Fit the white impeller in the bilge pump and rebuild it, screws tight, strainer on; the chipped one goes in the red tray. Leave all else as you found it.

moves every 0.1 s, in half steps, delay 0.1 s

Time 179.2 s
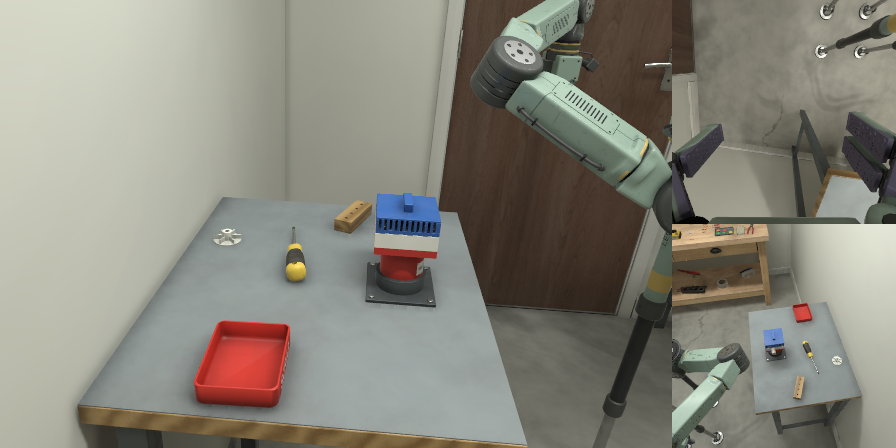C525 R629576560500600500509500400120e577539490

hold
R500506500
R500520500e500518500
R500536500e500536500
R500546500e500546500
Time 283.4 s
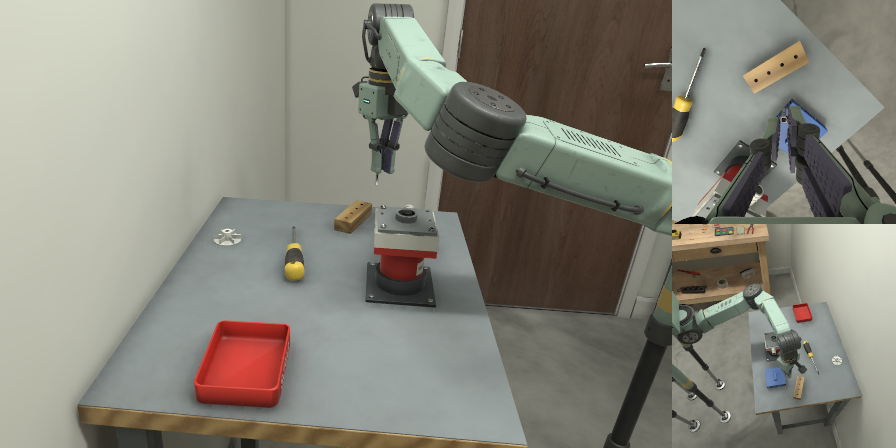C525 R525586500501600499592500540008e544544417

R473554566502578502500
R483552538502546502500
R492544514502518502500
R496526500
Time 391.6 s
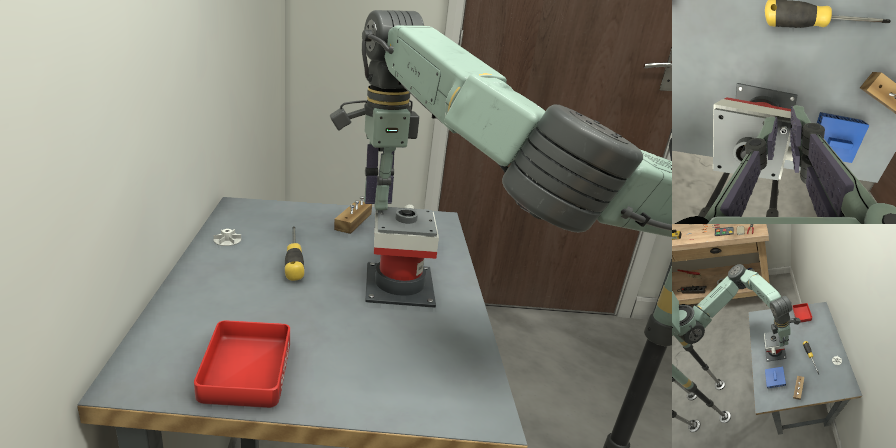C525 R523583454500600500511500599015e558541373

R502500506500622500500e498500504
R506502506498620500500
R506500504498616500500e500494504
R506502504500618498500e500498500
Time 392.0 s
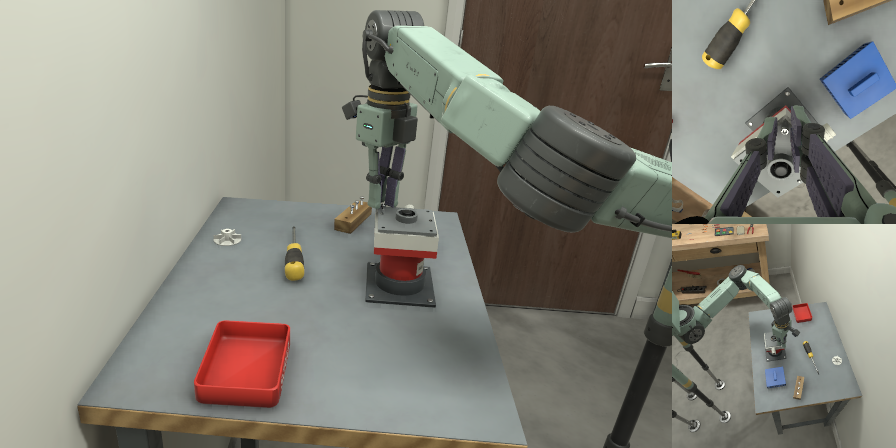C525 R524584455499600499584501554015e557542374

R506500500500618498500e502498498
R506498500500618498500e502498498
R506498498500620500500e500504498
R506500498500618500500e504498494
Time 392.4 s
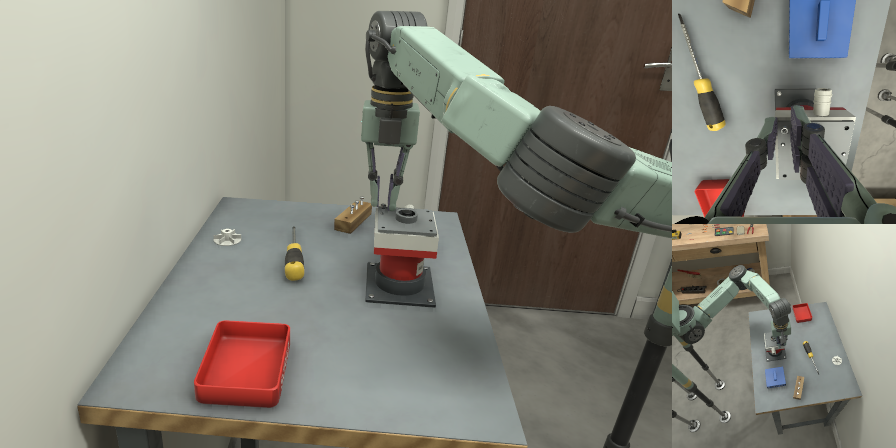C525 R525584455500600499598500480015e557542374

R506500496500620500500e502502496
R504498494500620500500e506492494
R502500494500620498500
R500500494498618498500e504498494
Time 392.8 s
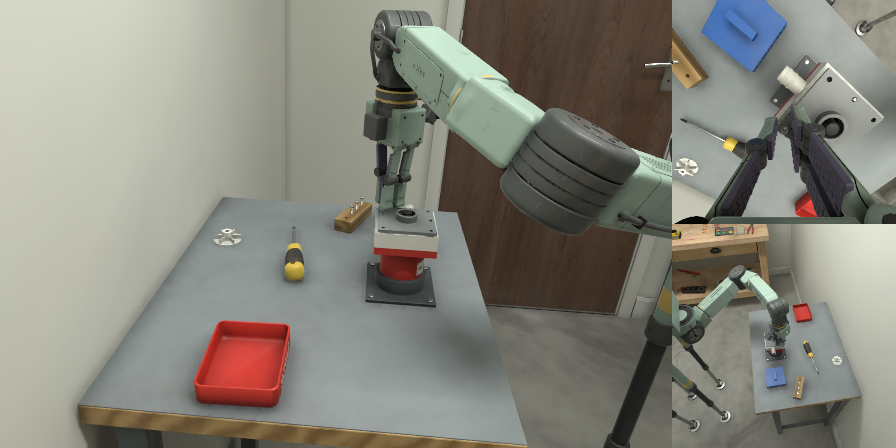C525 R526583455499600500546500411015e558542372

R500502494498618500500e502500498
R500500492500612500500e508488494
R500502496500572500500e508486496
R498504498500526500500
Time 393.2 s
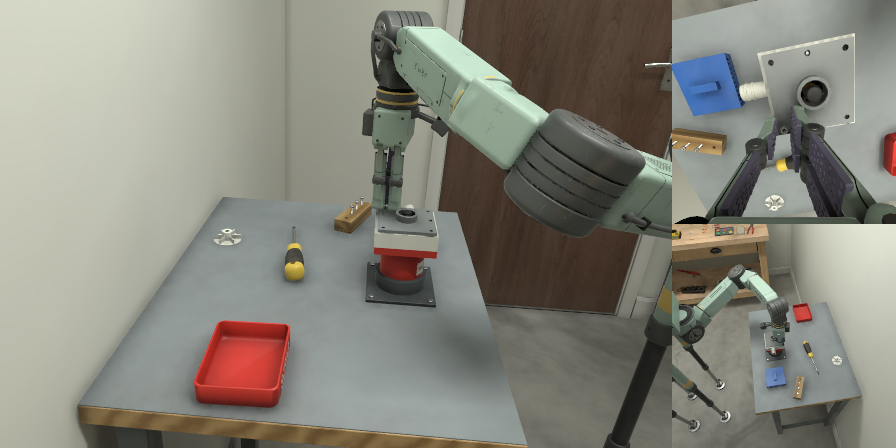C525 R526583453500600500457500409015e560540371

R500504500
R500502500500500500493
hold
hold
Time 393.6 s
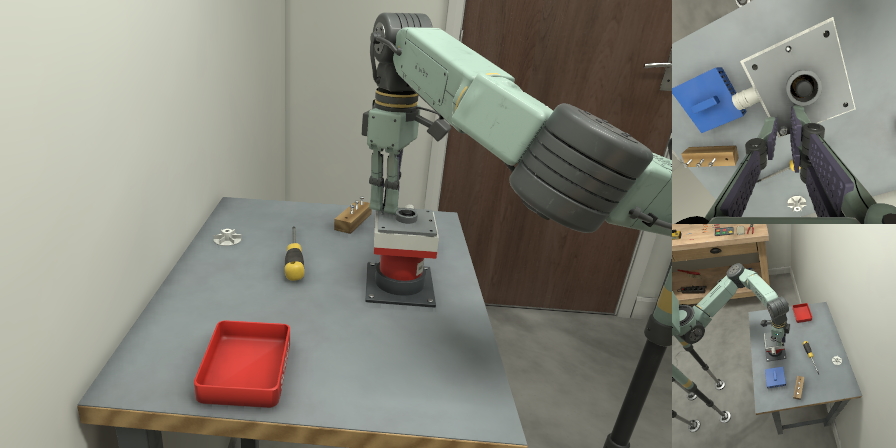C525 R526584453499600500453500412015e560541371

hold
R500500500500498500497
hold
hold
